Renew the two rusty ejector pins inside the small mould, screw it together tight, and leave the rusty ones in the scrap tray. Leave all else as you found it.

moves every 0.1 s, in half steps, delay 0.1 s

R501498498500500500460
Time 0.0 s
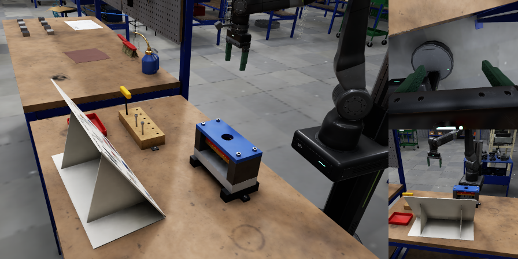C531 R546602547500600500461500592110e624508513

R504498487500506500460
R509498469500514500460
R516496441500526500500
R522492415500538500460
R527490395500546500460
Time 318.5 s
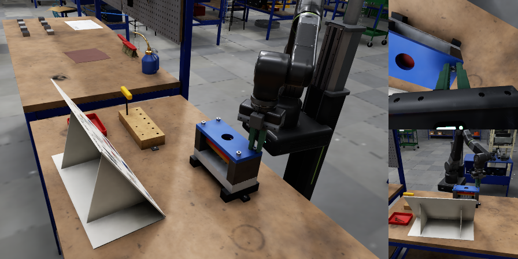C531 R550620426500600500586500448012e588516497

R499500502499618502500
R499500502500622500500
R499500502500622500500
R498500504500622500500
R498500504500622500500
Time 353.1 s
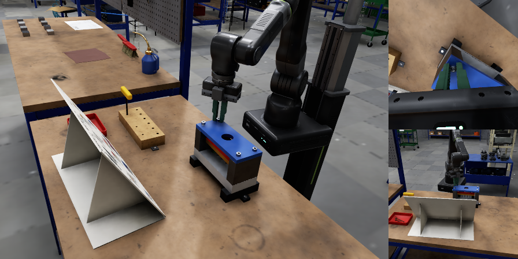C531 R526620465500600500592500461012e583510517

R501494503500500500500
hold
R502500501500474500500
R502500501500426500500
R501500503500390500500
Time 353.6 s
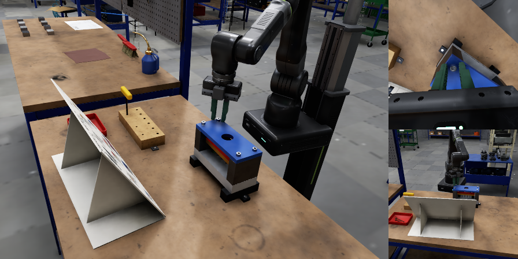C531 R526619465500600500597500474022e584510517

R501500503500378500500
R501500503500378500500
R502500501500378500500
R502500501500378500500
R501498503500378500500
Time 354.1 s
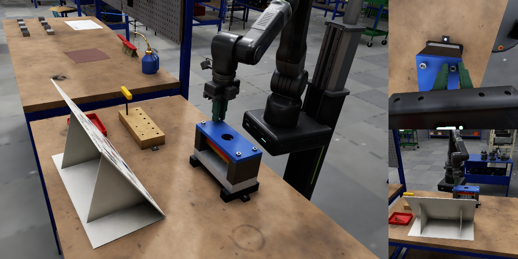C531 R527620465500600500566500575019e584510517

R499498502500378500500
R499500502500378500500
R502500501500378500500
R502500501500378500500
R501498503500378500500
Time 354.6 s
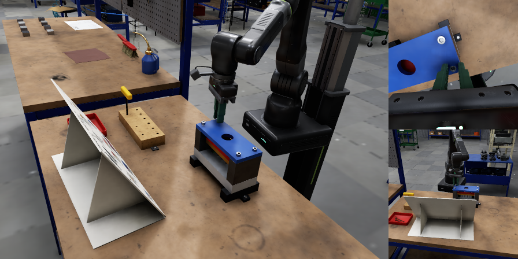C531 R527620465500600500461500592019e584510517

R501498503500378500500
R501498503500378500500
R500500500500378500500
R500500500500378500500
R501500503500378500500
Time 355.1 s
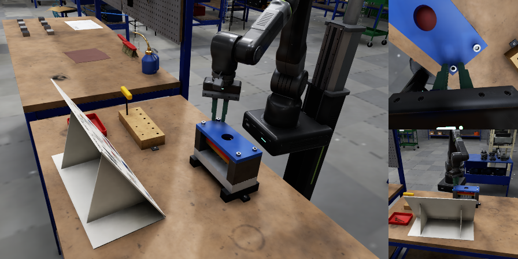C531 R526620465500600500400500494019e583510517

R501500503499378502500
R501498503499378502500
R502498501500378500500
R502500501500378500500
R499500502500378500500
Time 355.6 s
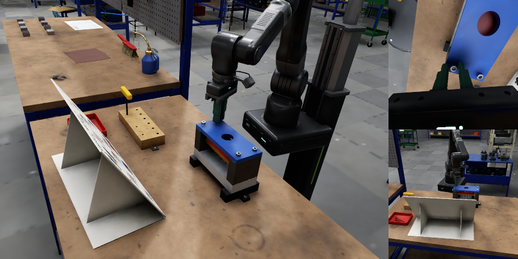C531 R527620465500600500462500407019e583510517

R501498503500378500500
R501498503500378500500
R502500501500378500500
R500500500500404500489
R499500502500452500500
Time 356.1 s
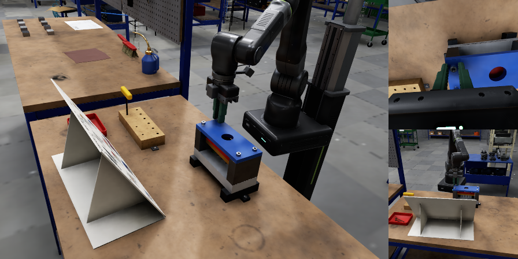C531 R527620465500600500557500418019e583510517

hold
R501498503
hold
hold
R501498503500526500500
R501498503500574500500
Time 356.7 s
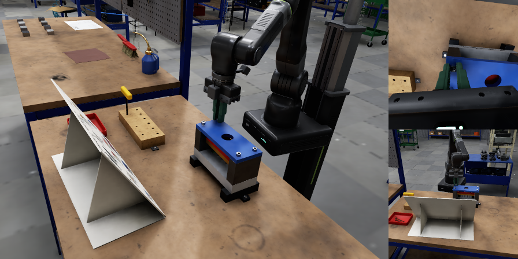C531 R526620465500600500566500425012e583510517

R501498503500608500492
R501498503500620500500
R501498503500622500500
R501498503500622500500
R501498503500622500500
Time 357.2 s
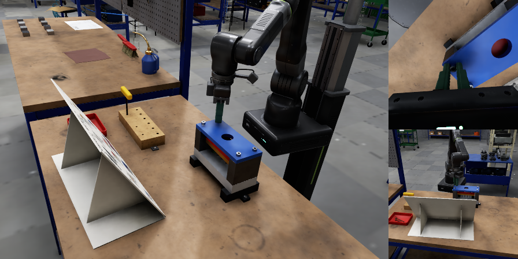C531 R526620465500600500471500404012e583510517

R501498503500622500500
R501498503500622500500
R501498503500622500500
R501498503500622500500
R501498503500622500500
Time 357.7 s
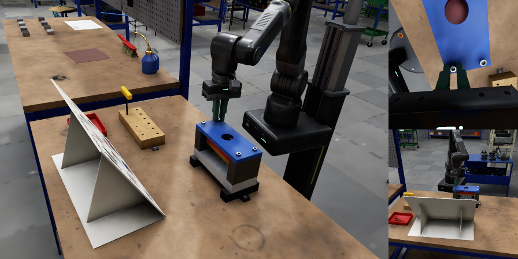C531 R526620465500600500401500485012e583510517

R501498503500624500500
R501498503500624500500
R501498503500622500500
R501498503500622500500
R501498503500622500500
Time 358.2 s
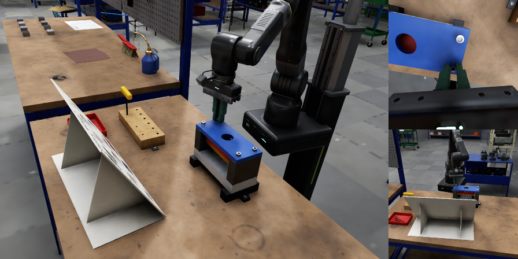C531 R526620465500600500444500583012e583510517

R501498503500622500500
R501498503501622498500
R501498503500622500500
R501498503500622500500
R501498503500622500500
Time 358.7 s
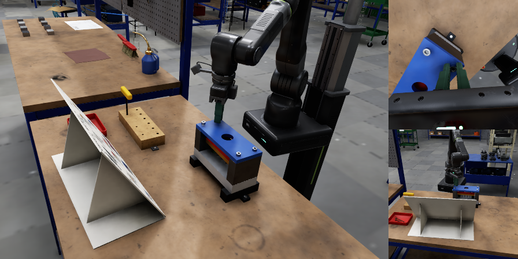C531 R526620465500600500540500592012e583510517

R501498503500622500500
R501498503500622500500
R501498503500622500500
R501498503500622500500
R501498503500596500510
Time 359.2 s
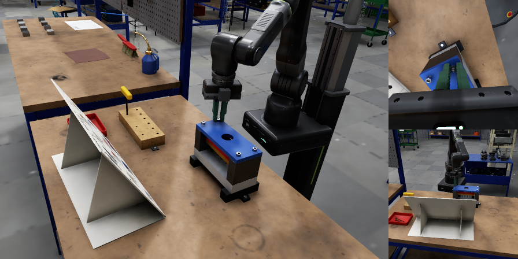C531 R526620465500600500600500493012e583510517

R501498503500548500507
hold
hold
hold
hold
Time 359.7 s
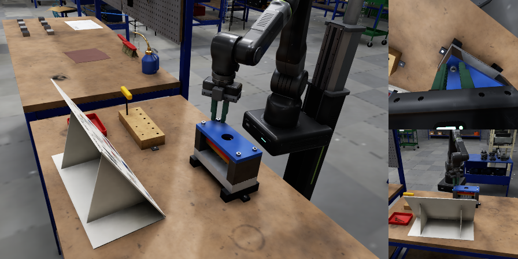C531 R526620465500600500592500461019e583510517

hold
hold
R502500501500450500500
R502500501500402500500
R501498503500380500500
R501498503500378500500
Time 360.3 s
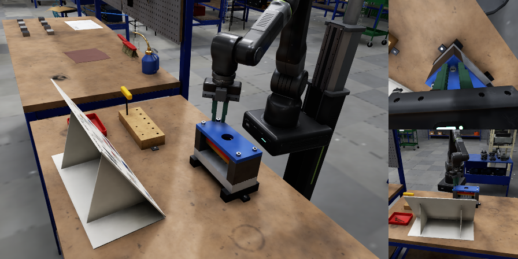C531 R527620465500600500600500495019e583510517

R501498503500378500500
R500500500500378500500
R500500500500378500500
R501498503500378500500
R501498503500378500500
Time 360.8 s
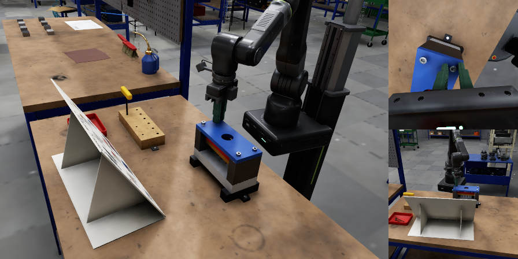C531 R526620465500600500548500588019e583510517

R501498503500378500500
R500500500500378500500
R501498503500378500500
R501498503500378500500
R501498503500378500500
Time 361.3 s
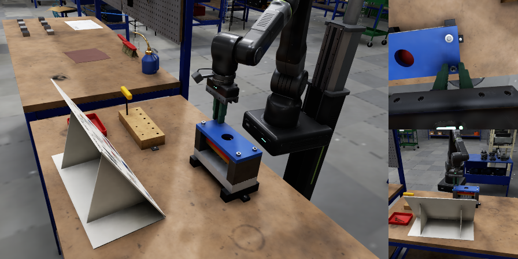C531 R526620465500600500433500574019e584510517

R500500500500378500500
R500500500500378500500
R501498503500376500500
R501498503500376500500
R501498503500378500500
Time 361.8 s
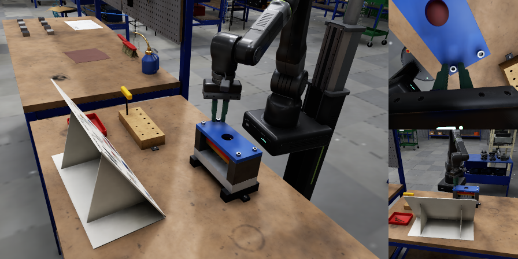C531 R526620465500600500402500482019e583510517

R502500501499378502500
R502500501499378502500
R501498503500378500500
R499498502500378500500
R499500502500378500500
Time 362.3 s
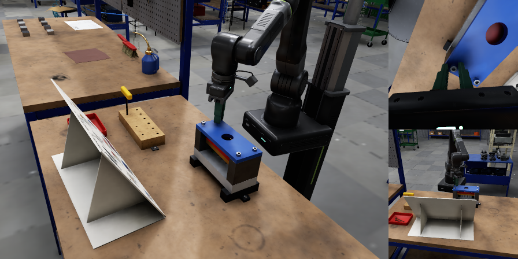C531 R527620465500600500473500404019e583510517

R502500501500378500500
R502498501500386500489
R501498503499428502500
hold
R501498503500496500500
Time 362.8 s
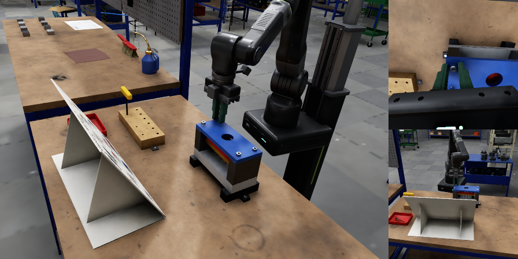C531 R527620465500600500566500425014e584510517

hold
hold
R499498502500508500500
R499498502500550500500
R499498502500596500500
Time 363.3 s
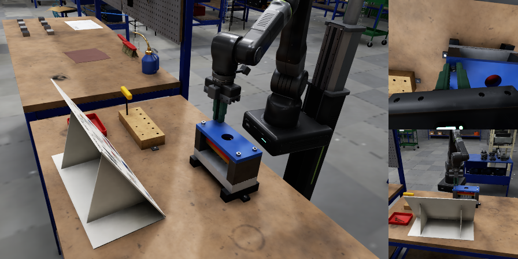C531 R527620465500600500565500424012e583510517

R499498502500618500500
R499498502500622500500
R499498502499624502500
R501498503499624502500
R501498503500624500500
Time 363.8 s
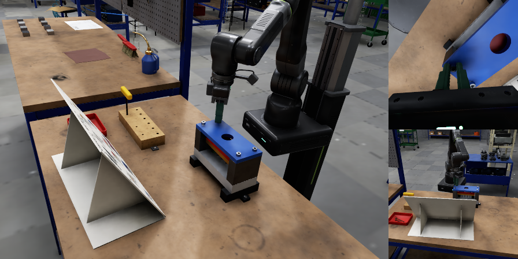C531 R527620465500600500460500408012e584510517

R500500504500622500500
R500498504500622500500
R500498504500622500500
R500498504501622498500
R500498504501622498500
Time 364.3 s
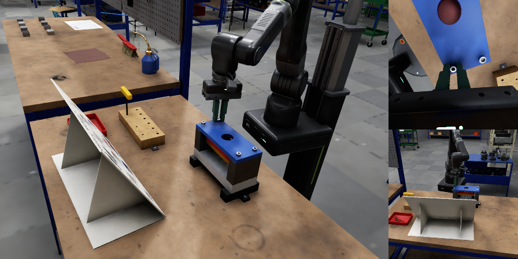C531 R526620465500600500401500485012e584510517

R501498503500622500500
R501498503500622500500
R501498503500622500500
R501498503500624500500
R501498503500622500500
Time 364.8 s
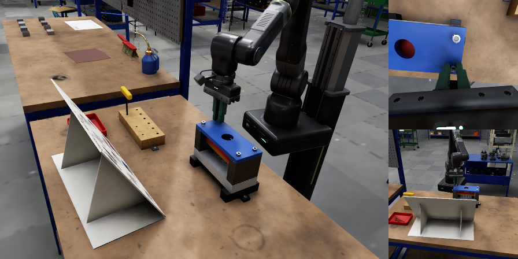C531 R526620465500600500453500588012e583510517

R501498503500622500500
R501498503500622500500
R501500503500622500500
R501500503500622500500
R501500503500622500500
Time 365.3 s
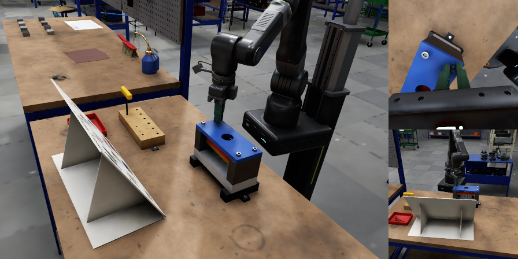C531 R526620465500600500550500587012e583510517

R501500503500622500500
R501500503500622500500
R501500503500622500500
R501500503500614500510
R501498503500574500507
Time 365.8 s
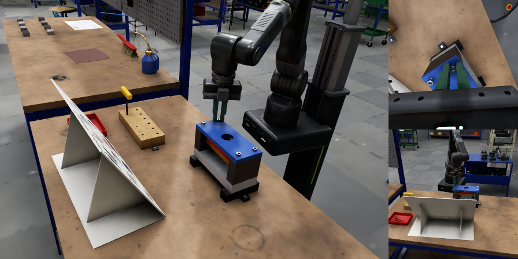C531 R526620465500600500600500493012e583510517

hold
hold
hold
hold
hold
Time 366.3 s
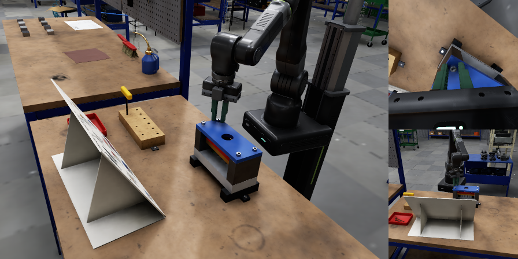C531 R526620465500600500592500461019e583510517

hold
R502494501500452500500
R502488501500402500500
R501486503500380500500
R501486503500378500505
R499486502500378500500
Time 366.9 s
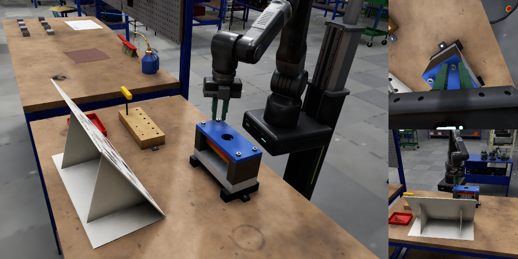C531 R527619465500600500599500517019e584510518

R498484499498378499500
R496486498498378499500
R495488497500380500500
R493492496500380500500
R491496496500378500500
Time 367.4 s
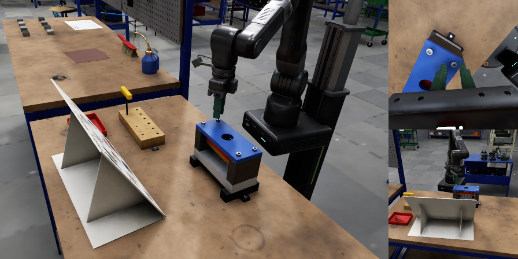C531 R525615464500600500517500598024e584509518

R489498495500378500500
R489498495500378500500
R488500496500378500500
R488500496500378500500
R489498495500380500500
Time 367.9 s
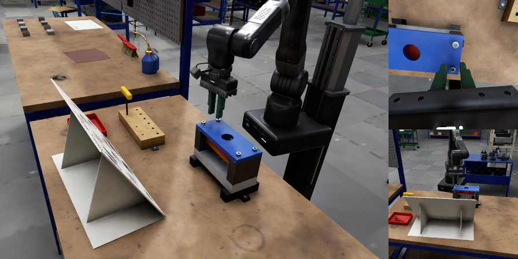C531 R522615463500600500419500558024e582510516

R489498495500380500500
R489498495499378502500
R489498495499378502500
R489498495500378500500
R489498495500378500500
